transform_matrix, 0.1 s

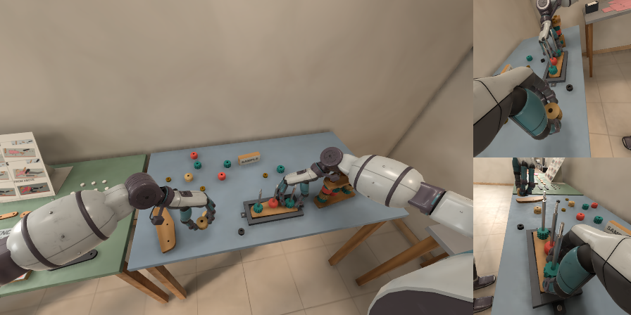R 503 -365 826, -35 24 -91, 58 82 0, 34, tips 21 30 153, 34 83 154, 9 86 154. L 482 14 888, -21 -8 -97, -36 93 0, 30, tips 22 -33 153, 34 -83 154, 9 -84 154. Camera 137 -21 1528, 69 -19 -70, -27 -96 0
right matrix: -0.739 0.576 -0.348 0.503 0.522 0.817 0.244 -0.365 0.425 -0.002 -0.905 0.826; gripper: 0.034; thumb: 0.021 0.030 0.153; index: 0.034 0.083 0.154; middle: 0.009 0.086 0.154
left matrix: -0.910 -0.359 -0.208 0.482 -0.350 0.933 -0.081 0.014 0.223 -0.001 -0.975 0.888; gripper: 0.030; thumb: 0.022 -0.033 0.153; index: 0.034 -0.083 0.154; middle: 0.009 -0.084 0.154

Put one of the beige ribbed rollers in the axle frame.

right matrix: -0.739 0.576 -0.349 0.503 0.523 0.817 0.243 -0.365 0.425 -0.003 -0.905 0.825; gripper: 0.035; thumb: 0.021 0.029 0.153; index: 0.034 0.084 0.154; middle: 0.009 0.087 0.154
left matrix: -0.908 -0.363 -0.210 0.487 -0.354 0.932 -0.081 -0.020 0.226 0.001 -0.974 0.945; gripper: 0.016; thumb: 0.023 -0.054 0.147; index: 0.032 -0.073 0.152; middle: 0.008 -0.074 0.150
